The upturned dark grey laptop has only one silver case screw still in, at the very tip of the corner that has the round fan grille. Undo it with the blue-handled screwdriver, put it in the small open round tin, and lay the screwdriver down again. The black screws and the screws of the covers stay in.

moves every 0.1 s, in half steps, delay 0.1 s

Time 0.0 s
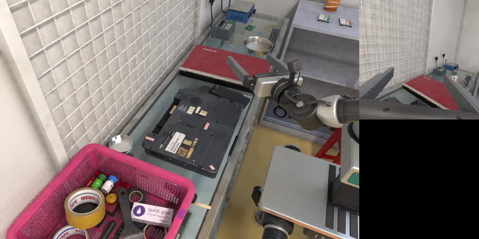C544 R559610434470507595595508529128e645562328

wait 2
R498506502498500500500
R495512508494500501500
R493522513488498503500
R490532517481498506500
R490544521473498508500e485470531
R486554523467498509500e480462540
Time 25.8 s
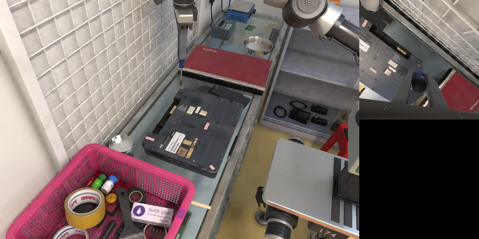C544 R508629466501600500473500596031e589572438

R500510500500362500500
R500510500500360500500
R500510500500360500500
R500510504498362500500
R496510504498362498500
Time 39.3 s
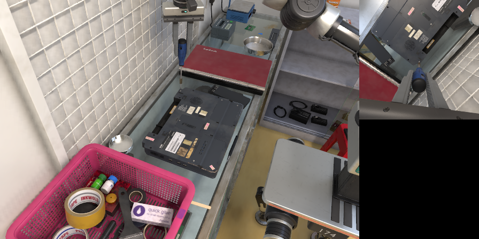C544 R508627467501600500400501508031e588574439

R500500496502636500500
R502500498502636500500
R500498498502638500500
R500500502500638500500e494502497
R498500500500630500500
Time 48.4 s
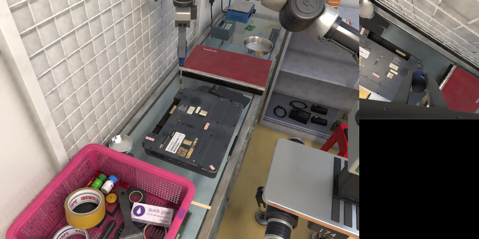C544 R508628466501600500502500600031e589574439

R500512500500494500500
R500510498500456500500
R500510498500412500500
R498510502498380500500e505508509
R500510502498366500500e501512508
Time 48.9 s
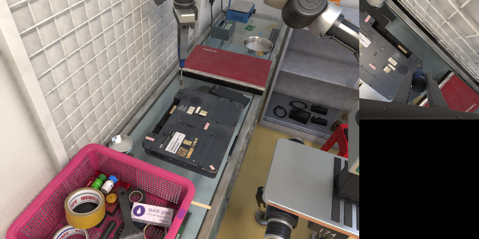C544 R508629466501600500455500589031e590572441

R500510502498362500500e499512508
R500510502498362500500e501510506
R500510502498362500500e497508506
R496510500498362498500e496512500
R496510500498360498500e496512500
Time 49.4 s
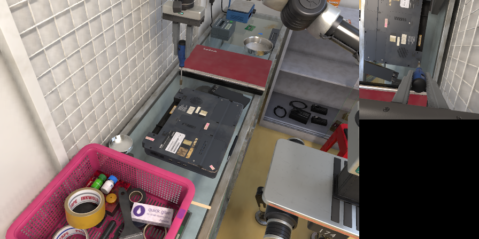C544 R508629466501600500402500521031e590574441

R496510500498360498500e496512500
R500510500498360500500e498506504
R500510500498360500500e499506506
R500510500498362500500e500506504
R498510500498362498500e496510502
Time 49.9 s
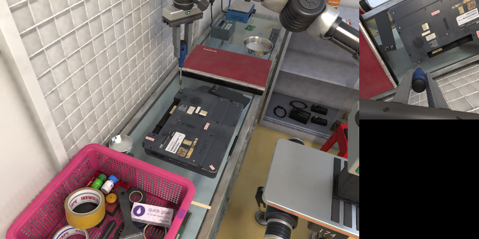C544 R508629466500600500437501422031e590575441

R498510500498362498500e496510500
R498510500498360498500
R502510502498360500500
R500510502498360500500
R502510502498360500500
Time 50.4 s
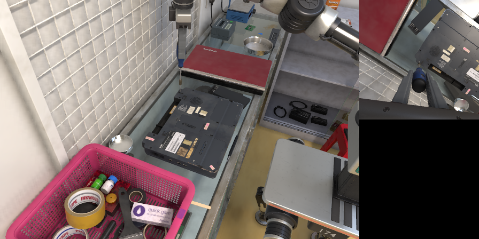C544 R508629466500600499532499405031e590575442

R498510498500362498500
R496510498500362498500
R498510498500360498500
R500510502498360500500
R500510502498360500500e505508511
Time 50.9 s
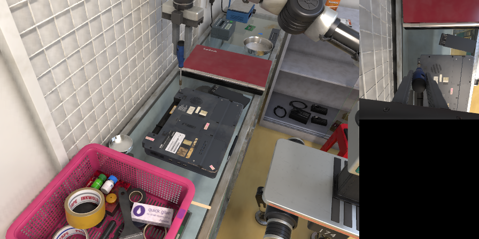C544 R508629466501600500594499467031e589576441

R500510502498362500500e503510510
R500510500500362500500e501508510
R500510502498362500500e503508508
R500510502498368500500e503506508
R500510502498404500500
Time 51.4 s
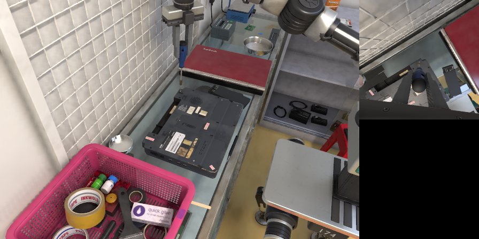C544 R508629466501600500574500567031e590577442

hold
R500510500500480500500
hold
hold
hold
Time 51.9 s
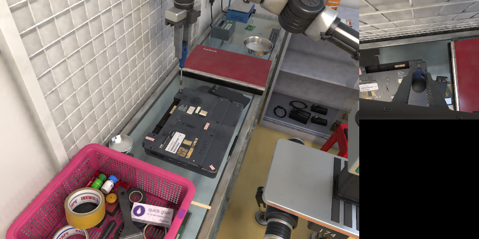C544 R508629466501600500563500577031e590576443

hold
hold
R498500500
R496490500500508498500
R496488500500544498500
R500490502500588500500
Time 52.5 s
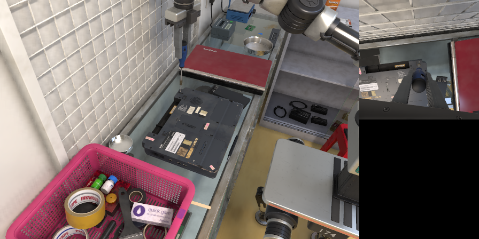C544 R508628466501600500569499573031e588577440

R500496500502620500500
R500498502502632500500
R498498498502636500500
R500500500502636500500
R500500500502636500500
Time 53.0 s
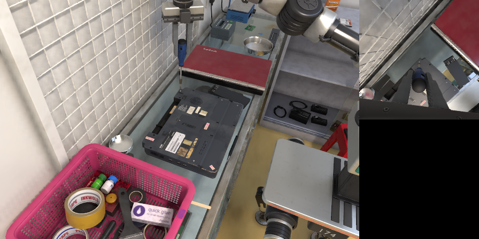C544 R507627466501600500600499499031e588576439

R500500502500636500500
R500500502500638500500
R502500502500638500500
R500500502502638498500e500506498
R500500500502638498500e498508496
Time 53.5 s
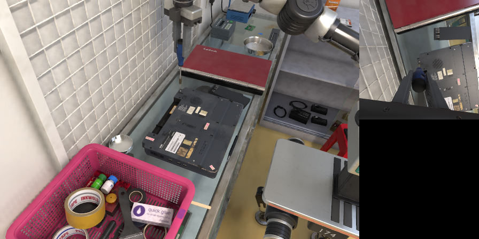C544 R508627466501600500553499415031e588576439

R498500498502638498500
R502500500502638500500
R502498500502638500500
R502498502502638500500
R500500502500638500500
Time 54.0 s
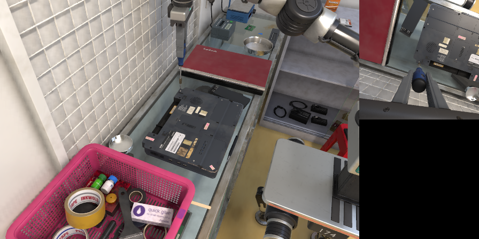C544 R508627466501600500448501414031e587576438

R500502502500636500500
R502500498502636500500
R502500500502638500500
R500498498502638500500e513494513
R500500498502638500500
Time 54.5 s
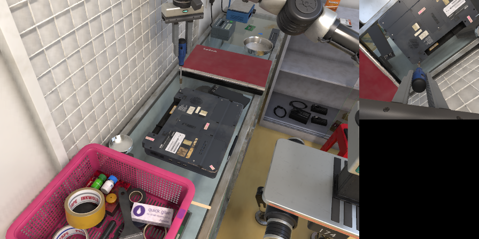C544 R508627466501600500400501498031e588575438

R500500498502638500500
R502500500502638500500
R500498500502638500500
R502498498502638502500
R502498498502638502500
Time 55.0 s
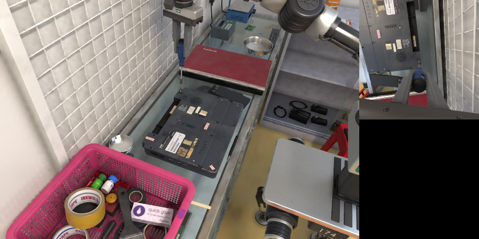C544 R508627466502600500436501577031e589574439

R500500500502630500500e502500498
R498500500500592500500
R498500500500550500500
hold
hold
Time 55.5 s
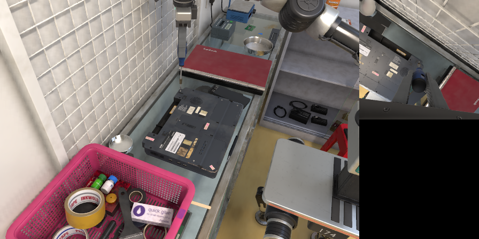C544 R508627466501600500502500600031e589574440

hold
hold
R500506500
R500510500
R500514500
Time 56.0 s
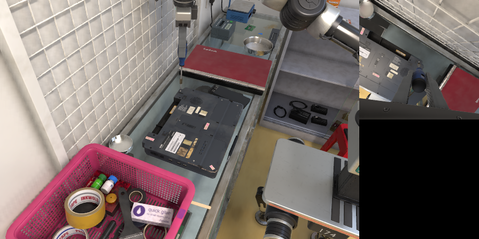C544 R508628466501600500502500600031e590574440

R500514500500494500500
R500510500500456500500
R500510502498412500500
R500510502498380500500
R500510502498366500500
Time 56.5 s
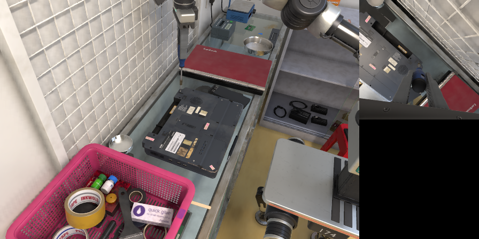C544 R508628466501600500455500590031e590573441

R500510502498362500500
R498510502498360500500
R500510500500362500500e494514501
R498510500500362500500e496514504
R498510500500362500500e496512504
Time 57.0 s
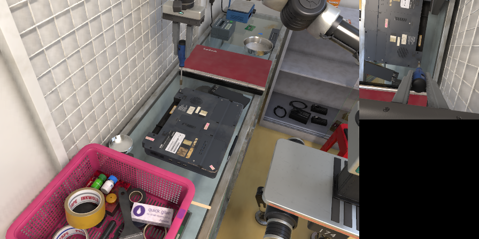C544 R508628466500600500402500521031e590575441

R496510502498360498500e494512499
R496510502498360498500
R498510502498360500500
R498510500498360500500
R498510500498360500500
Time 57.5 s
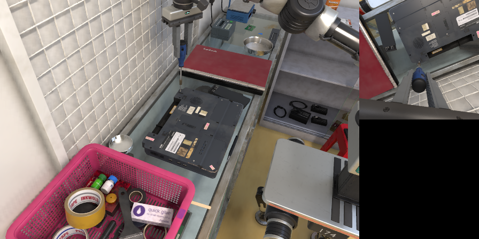C544 R508628466501600500438500422031e590575441

R498510502498362500500
R498510500498362500500
R498510500498362500500
R498510500498360500500
R496510496500360498500e494514499
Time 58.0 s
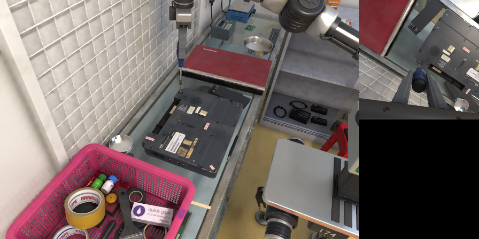C544 R508628466501600500532500405031e589576441

R498510500498360500500
R500510500498360500500
R500510502496362500500
R500510500498362500500
R496510496500360498500
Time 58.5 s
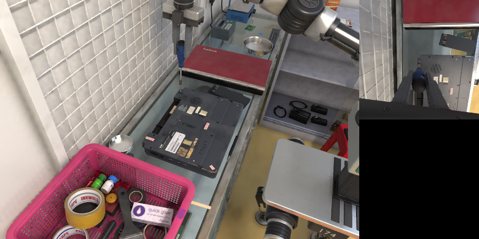C544 R508628466501600500594499466031e589577442

R500510498500360500500
R500510500498360500500
R502510500498362500500
R498510500498368498500
R496510502498406498500
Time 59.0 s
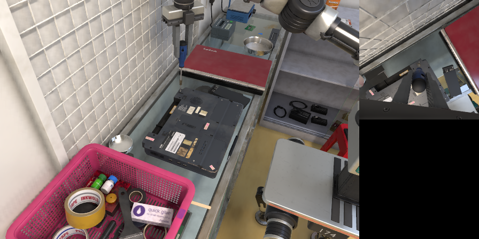C544 R508628466501600500579499561031e590576443

R496510502498448498500e498514500
Re505510511
R500510500500494500500e509504513
hold
hold
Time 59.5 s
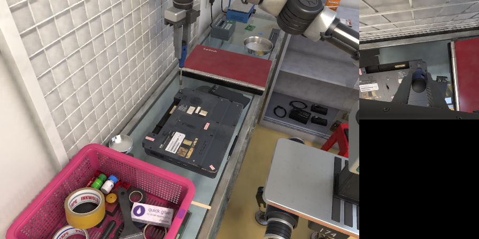C544 R508628466501600500564499577031e589577442

hold
R498510500
hold
hold
hold
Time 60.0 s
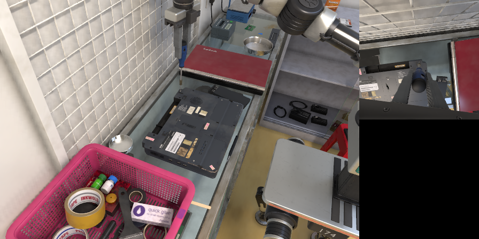C544 R508628466501600500564499577031e589577442

R498500500
R500490500500506500500
R500488500500544500500
R500488502500588500500
R500494502500620500500
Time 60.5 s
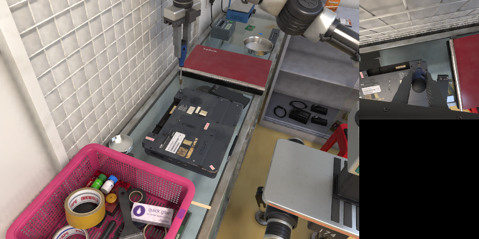C544 R508627466501600500578499562031e588577440

R498500498502632500500
R500500500502634500500
R500498500502636500500
R498500500502638500500
R500500502500638500500
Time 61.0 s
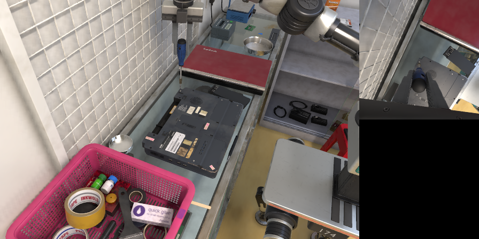C544 R507627466501600500592499460031e588576439

R502500502500638500500e490510495
R502500504500638500500
R498502498502638498500
R500500498502636498500
R500498500502636498500
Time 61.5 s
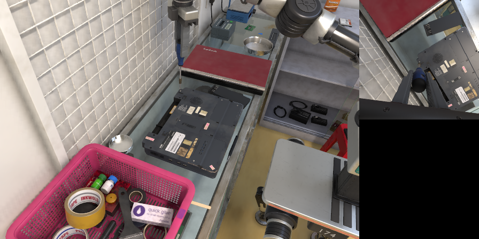C544 R507627466501600500526500403031e587578437

R502498500502636500500e507494511
R500500500502638500500
R502500500502638500500
R500500502500638500500
R500500502500638500500
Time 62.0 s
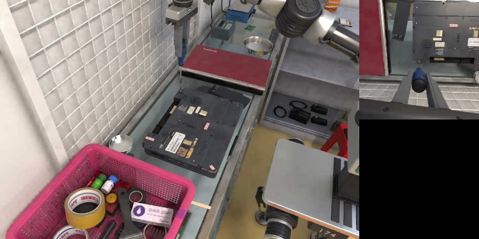C544 R507627467501600500425501433031e587577437

R500500498502638500500e513490513
R502500500502638500500
R502498500502636500500
R502498498502638502500
R500500498502638500500
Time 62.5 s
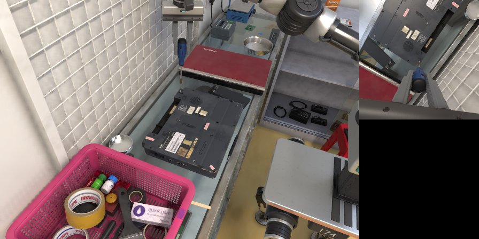C544 R507627466501600500402501517031e588576439

R502500498502638500500
R500500500500638500500e500504498
R498500498502638500500
R500498498502638500500
R500498500502630500500
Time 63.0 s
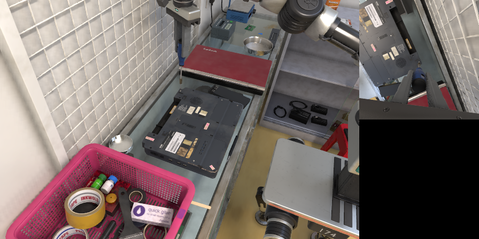C544 R508627466501600500462501593031e588575440

R500498498502592500500
R498500500500550500500
hold
hold
hold
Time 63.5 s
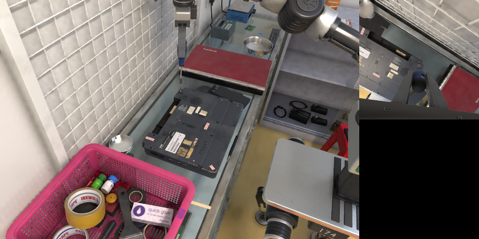C544 R508627466501600500502500600031e588575439

hold
R502504500
R502510500
R502512500
R502514500500494502500
R498510498500456500500
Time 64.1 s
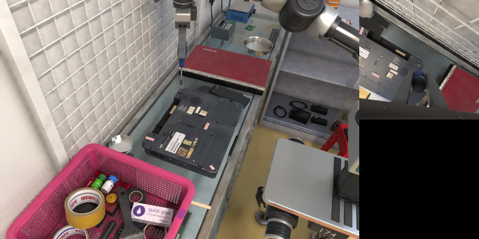C544 R508628466501600500502500600031e590574441

R500510502498412500500
R500510502498380500500e498510504
R500510500498366500500e503510508
R500510500498362500500e501510508
R500510502498362500500
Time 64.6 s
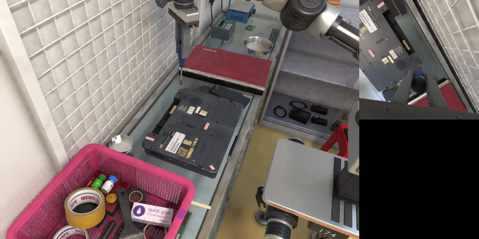C544 R508628466501600500431500572031e590575442

R500510502498362500500
R500510502498360500500
R498510502498360498500
R496510502498360498500
R496510502498362498500
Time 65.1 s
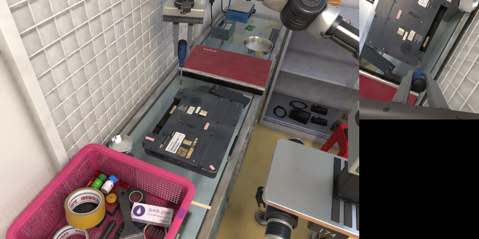C544 R508628467500600500400500491031e590575441

R498510498500362498500
R500510498500360500500e501506510
R500510502498360500500e505508509
R502510502498360500500e497510506
R498510502498362498500e496512500
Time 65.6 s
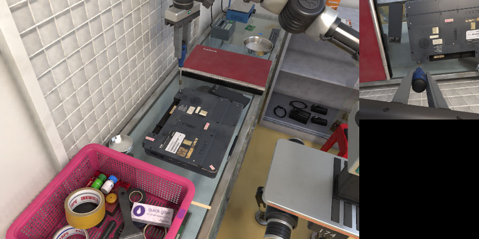C544 R508628466500600500464500407031e589576441

R498510498500362498500e496508500
R498510498500362498500e496506502
R500510502498360500500
R500510502498360500500
R500510502498360500500
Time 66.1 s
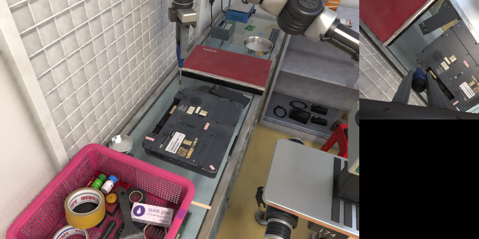C544 R508628466501600500551500414031e589577441

R500510500500362500500
R500510500500362500500
R500510500500362500500
R498510498500360498500
R498510498500360498500e496512502
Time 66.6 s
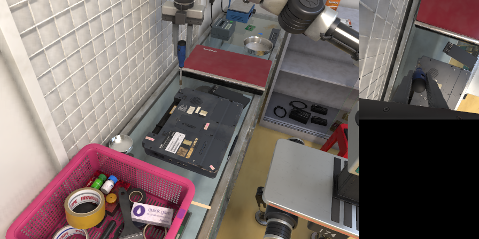C544 R508628466500600500600500506031e590576442

R498510502498360498500
R502510502498368500500
R500510502498406500500
R500510502498448500500
hold
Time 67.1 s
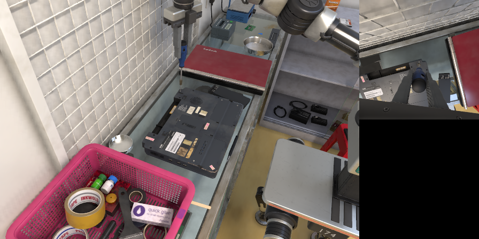C544 R508628466501600500567499574031e590577443

hold
hold
hold
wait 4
R498490500
R498468498
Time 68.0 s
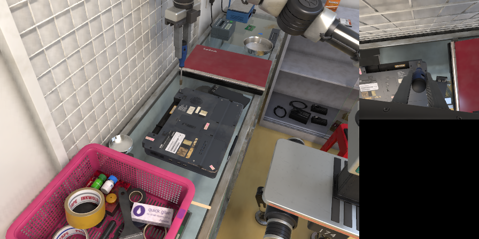C544 R508628466501600500563500577031e589578442

R494450483502498500500e459494424
R487444463506494501500e469486427
R472458431508486501500e478486438
R459474406510482501500e490480453
R447490384512480503500e499480470
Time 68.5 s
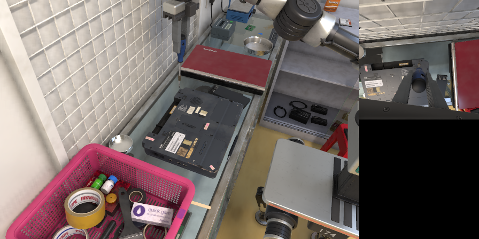C544 R505620459500600502560498580031e583575429

R441506378511480507500e500482478
R435520375511482511500e502490482
R431528381509484515500e498496478
R429532383508484521500e494498481
R422534386506486523500e494504475
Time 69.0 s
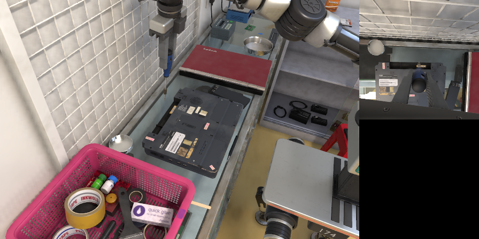C544 R490623431491599511548494588031e582573423

R422536386506486527500e488508479
R419532382506486527500
R425532380505486529500
R431528383505486529500
R447524399506488525500
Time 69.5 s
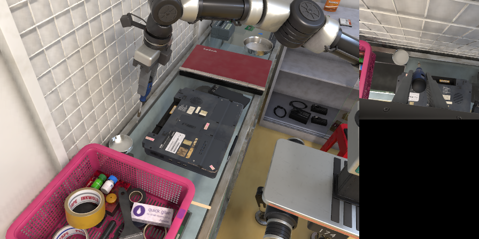C544 R476629409474596514540498591031e580575416

R464518418504490518500
R479508450
R490502477
hold
R502502500500500502500
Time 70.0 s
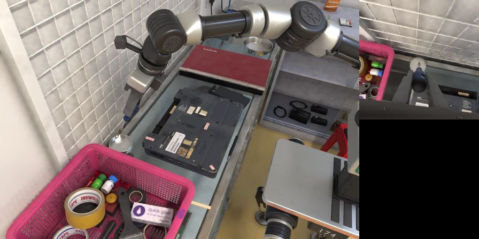C544 R470632396463592514536500593031e579575413

hold
hold
hold
hold
hold
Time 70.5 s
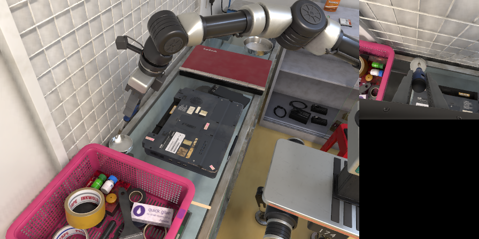C544 R470633396463592514536500593031e579574414

hold
hold
hold
hold
hold
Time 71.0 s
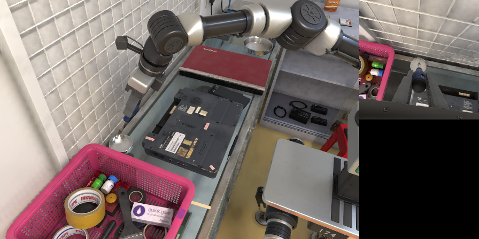C544 R470632396463592514536500593031e579574414

hold
hold
hold
hold
R500516502
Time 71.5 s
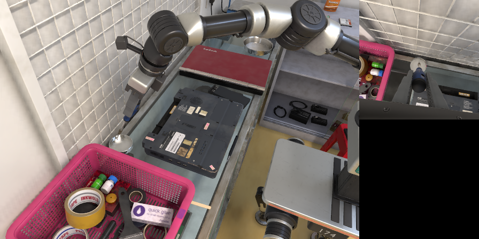C544 R470633396463592514536500593031e579574414

R504530502e495514516
R512534497
R521524490500500500500
R530510483
R532502481
